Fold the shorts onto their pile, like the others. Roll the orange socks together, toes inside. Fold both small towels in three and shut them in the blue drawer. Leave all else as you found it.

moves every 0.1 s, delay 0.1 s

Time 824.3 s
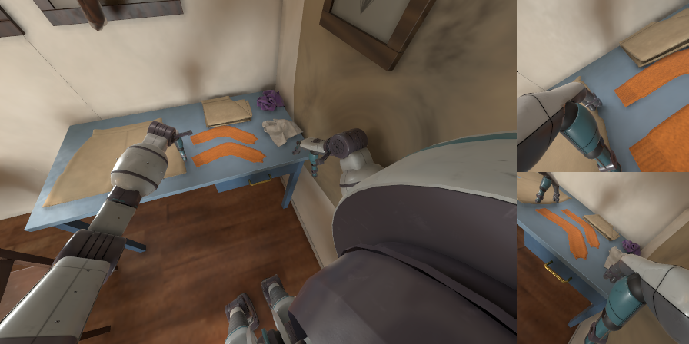C556 R554653371500600501454499589119t521486652i530630654m506630655e607644253 L397674407500600501546501411119t521513652i530370654m506370654e396619268 E472556

hold
E509499
E533497
E567495
E602492
E628490
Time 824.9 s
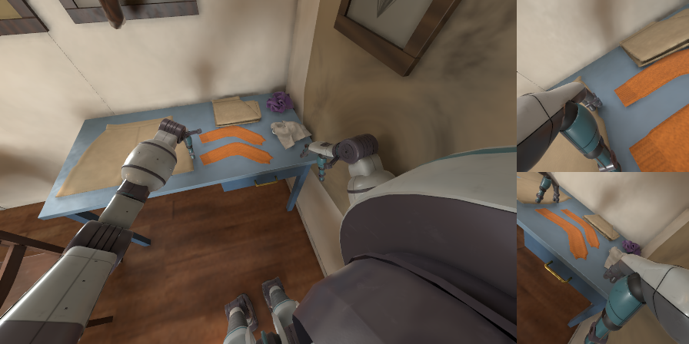C555 R566653365500600501462499593119t521486652i530630654m506630655e608644242 L414674416500600501537500407119t521513652i530370654m506370654e399619278 E478556

E640489
E636490
E616491
E583494
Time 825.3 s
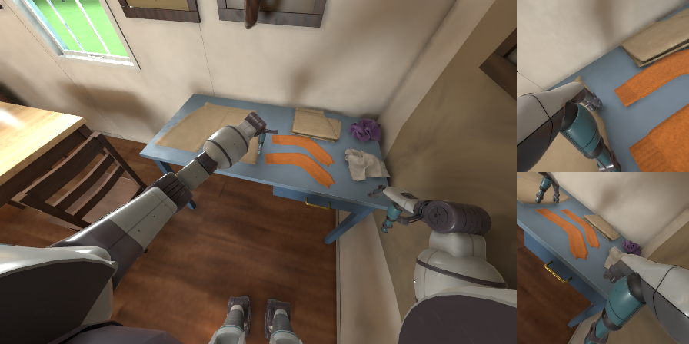C553 R624654314500600501515499599119t521486652i530630654m506630655e597644186 L518674435501600500485500401119t521513652i530370654m506370654e436619323 E508553

hold
hold
hold
hold
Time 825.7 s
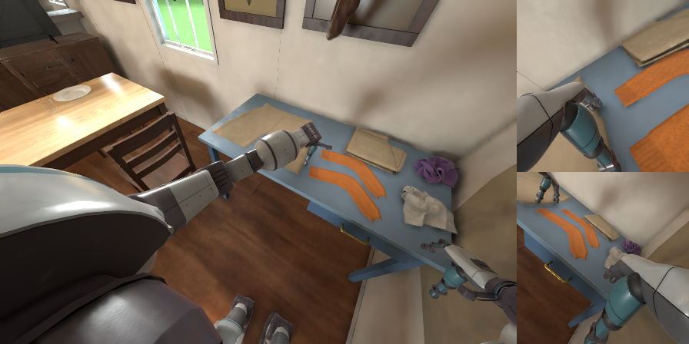C552 R641654277501600500541499591119t521486652i530630654m506630655e580645162 L572675422501600500459500409119t521513652i530370654m506370654e462620337 E524552

hold
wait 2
L498492498500501500500
L495484496500502500500
L490472494500503500500
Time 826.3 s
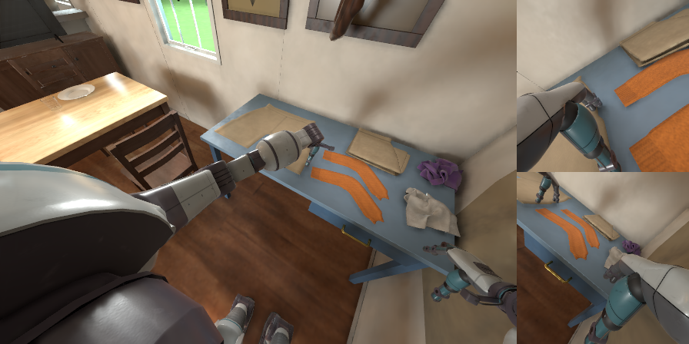C552 R641655275501600500542499591119t521486652i530630654m506630655e579645160 L575674421501600500457500410119t521513652i530370654m506370654e463620338 E525552

L487466492500504500500
L484463489499505501500
L481468487499506501500t500499501i500501501m500502500
L479478485499507501500t500497501m500501500
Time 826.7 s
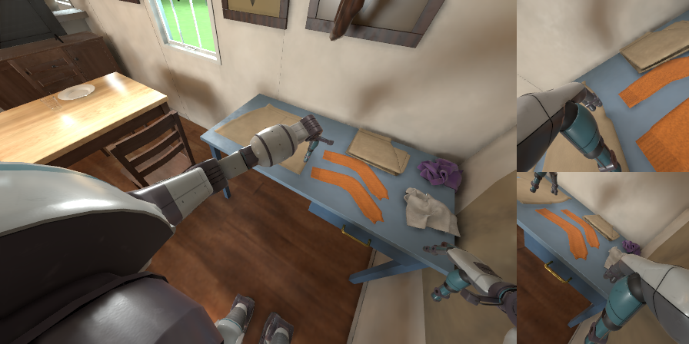C552 R641654275501600501542499591119t521486652i530630654m506630655e580645161 L570661418501600501453501412119t521514652i530370654m506370654e456618340 E525552

L477487484499507500500t500490503i500507502m500504501e468498502
L475492482499507500500t500496501i500502500m500503500
L474493481499507500500t500497500i500503500m500505500
L473494480499507500500t500499499
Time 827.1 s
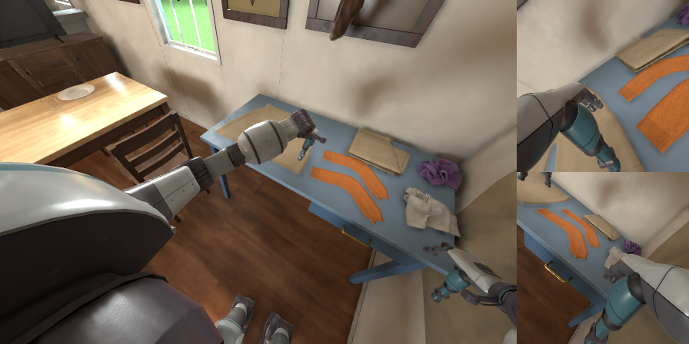C552 R641654275500600500542499591119t521486652i530630654m506630655e579645160 L561654411500600501445501417111t521507654i530378656m506373655e443618340 E525552

L473494480499507500500t500496500i500499499m500505500
L471495478499508500500t500496500i500501498m500505500
L470495477499508500500t500495500i500502498m500505500
L469496476499507501500t500496500i500493498m500505500
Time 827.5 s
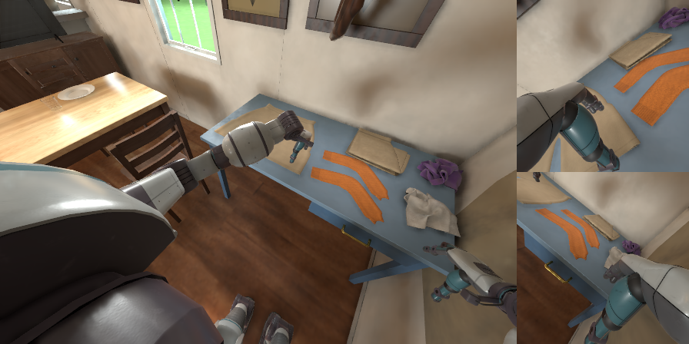C552 R641654275500600501542499591119t521486652i530630654m506630655e579645160 L550652403500600501436501423103t522504653i530382657m506379655e429618338 E525552

L468496476498507501500t500496500i500488498m500505500
L467496475498507500500t500496500m500505500
L465497474499508500500t500496500m500505500e456488490
L464498472499508500500t500496500m500505500
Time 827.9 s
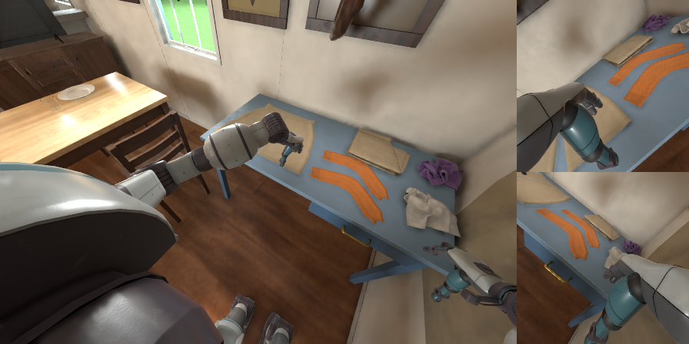C552 R641654275500600501542499591119t521486652i530630654m506630655e579645160 L537650394500600501429500430099t522499653i530373654m506385655e413616334 E525552

L463497471499507500500t500496500m500505500
L462498470499507500500t500496500m500505500
L461498469499507500500t500496500m500505500
L460498468499507500500t500496500m500505500
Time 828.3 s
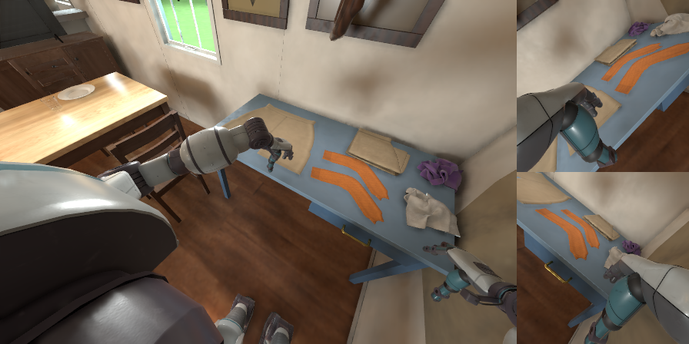C552 R641654275500600500542499591119t521486652i530630654m506630655e579645161 L525649384500600501423501436093t522494653i530372654m506390655e395611329 E525552

L459499467498507500500t500495500m500505500
L457499466499508500500t500493500m500505500
L455499465499508500500t499496500m500505500
L454500464499507501500t499494500m500505500
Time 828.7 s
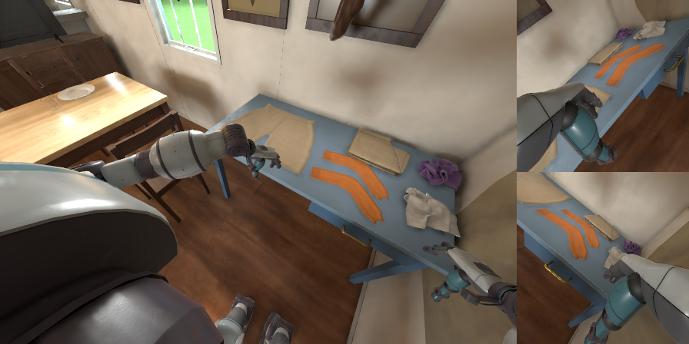C552 R641654275500600501542499591119t521486652i530630654m506630655e579645161 L507648369500600501416501445084t522488653i530372654m506397655e375600321 E525552

L454499464499507501500m500505500
L456500464498507500500t500494500m500505500
L459500467498506500500t500492500m500505500
L467500474499504500500t500501500i500503501m500501500
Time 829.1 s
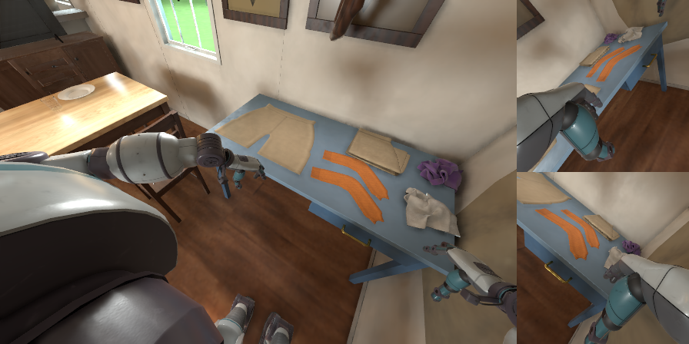C552 R641654275500600501542499591119t521486652i530630654m506630655e579645161 L489647355500600501411500454075t521483653i530372654m506403655e356579312 E525552

L476500481499503500500t501494499i500510502m500503499
L487501490499502500500t500502500i500504501m500502500
L495501496t500499500i500504499
Lt500499500i500504498
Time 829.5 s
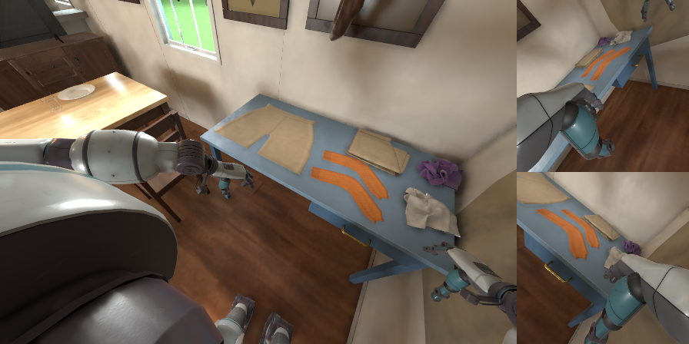C552 R641654275501600501542499591119t521486652i530630654m506630655e579645161 L479647346500600501409500458064t522478653i530380656m506407654e348561309 E525552

Lt500498500i500509499
Li500510500
Lt500499500i500510500 E499500
Lt500499500i500511500 E487500
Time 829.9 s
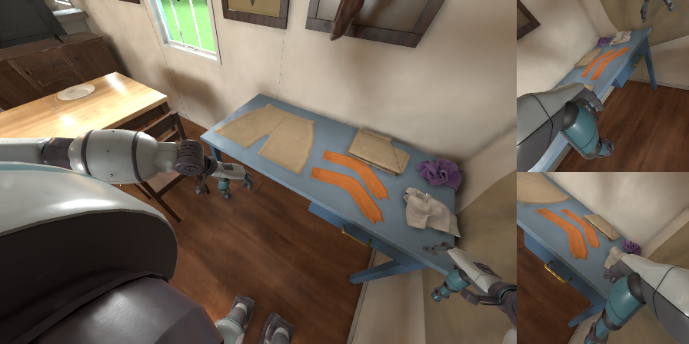C552 R641654275501600500542499591119t521486652i530630654m506630655e579645161 L479647346500600500409500458060t521477653i530387654m506407655e348561309 E525552

Li500511500 E461500
Li500511500 E431500
Li500510500 E410500
Lt500491499i500504500m500504499 E411500
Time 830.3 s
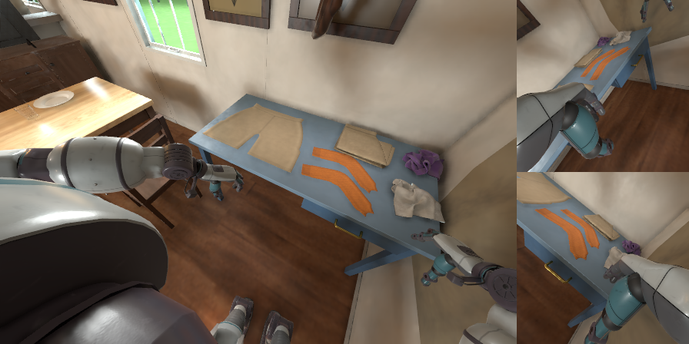C552 R636654290501600500532499595119t521486652i530630654m506630655e587645170 L466647343500600500414500448052t521477653i529401654m506407655e341561291 E519552

Lt501480496i500509499m500507498 E435500
Lt502473494i500513498m500509498
Lt502480495i500514498
Lt501490497i500511498
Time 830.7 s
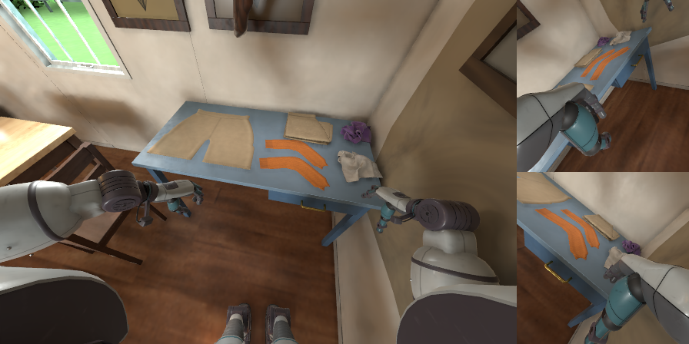C552 R612654329500600501502499600119t521486652i530630654m506630655e602645199 L435647327500600500434500425026t522459650i529412654m506414653e331561240 E501552

Lt500498499i500508498
hold
hold
hold
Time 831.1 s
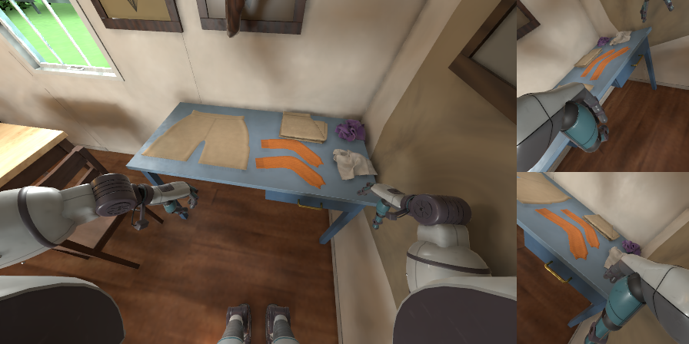C552 R611654330500600501500499600119t521486652i530630654m506630655e603645201 L433647326500600500435500424009t523450647i529425651m506417652e331561237 E500552

Lt498521506i500488504m500496502
Lt498525506i500485504m500492502
Lt499523505i500485503m500491502
hold
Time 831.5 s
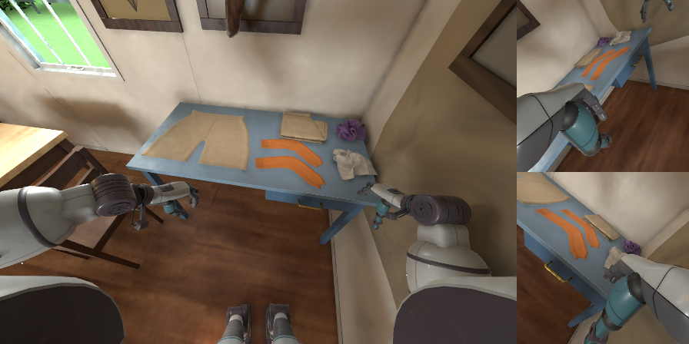C552 R611654330500600501500499600119t521486652i530630654m506630655e603645201 L433647326500600500435500424037t522469653i529413655m506412654e331561237 E500552

Lt500504500
hold
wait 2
B502502500
B506505500
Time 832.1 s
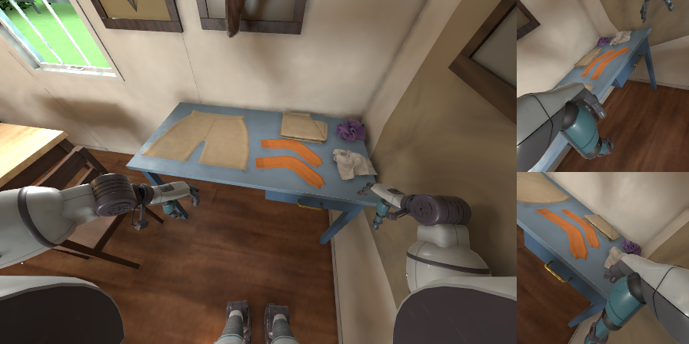C552 R611654330500600501500499600119t521486652i530630654m506630655e603645201 L433647326500600500435500424048t522476653i529408655m506408655e331561237 E500552

B511510501
B516514501
B521518501
B525521501
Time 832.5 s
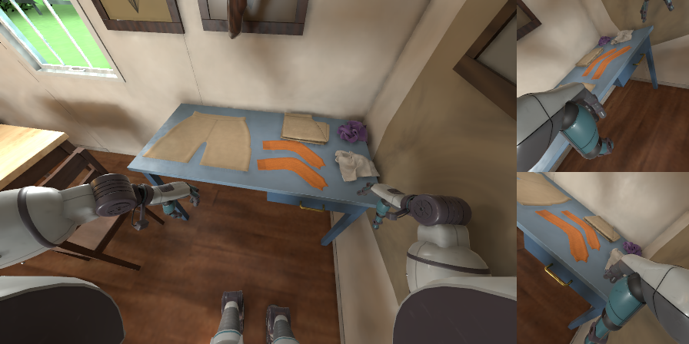C552 R611655331500600501500499600119t521486652i530630654m506630655e602645201 L433647326500600500435500424048t522476653i529408655m506408655e330561237 E500552

B529524501
B532527501
B535530501
B538533502
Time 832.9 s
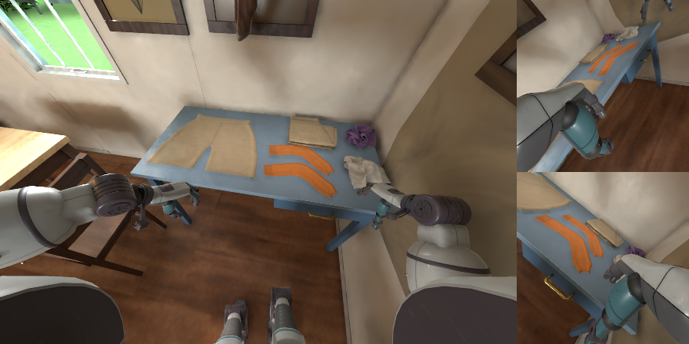C552 R611654331500600501500499600119t521486652i530630654m506630655e603645201 L433647326500600500435500424048t522476653i529408655m506408655e330561237 E500552

B541536502
B544538502
B546539501
B547540502
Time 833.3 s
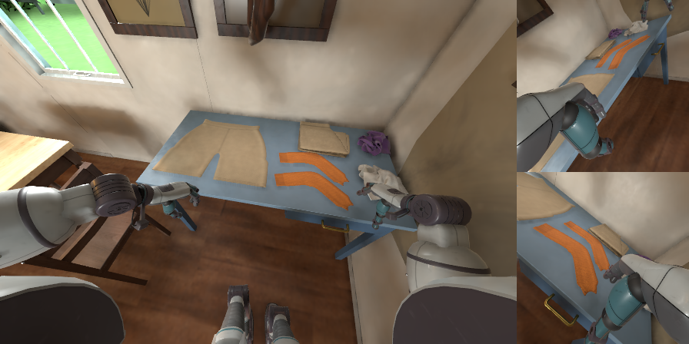C552 R611654331500600501500499600119t521486652i530630654m506630655e603645201 L433647326500600500435500424048t522476653i529408655m506408655e331561237 E500552

B548541502
B549542502
B550542502
B549542502
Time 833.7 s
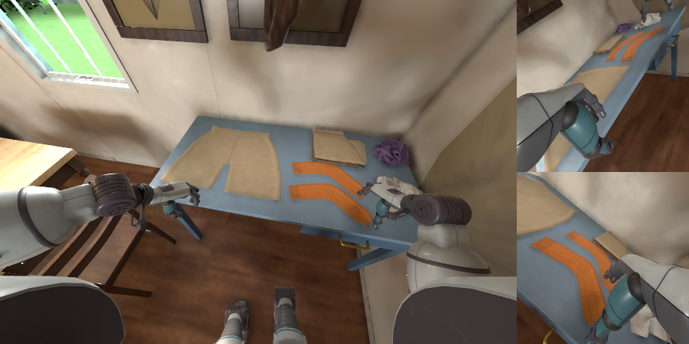C552 R611654330500600501500499600119t521486652i530630654m506630655e603645201 L433647326500600500435500424048t522476653i529408655m506408655e331561237 E500552

B549542502
B548541502
B546540502
B544538502
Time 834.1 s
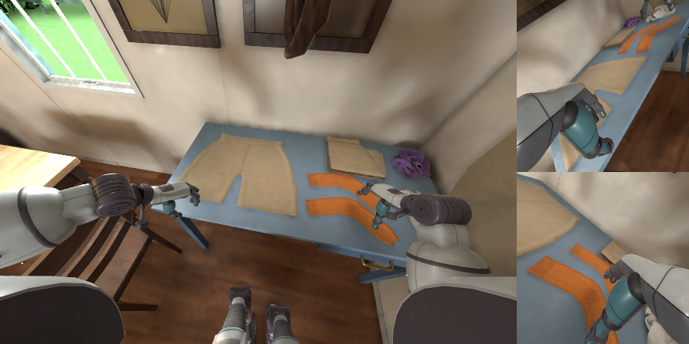C552 R611654330500600501500499600119t521486652i530630654m506630655e603645201 L433647326500600500435500424048t522476653i529408655m506408655e331561237 E500552

B542536502
B539534502
B536531501
B533528501
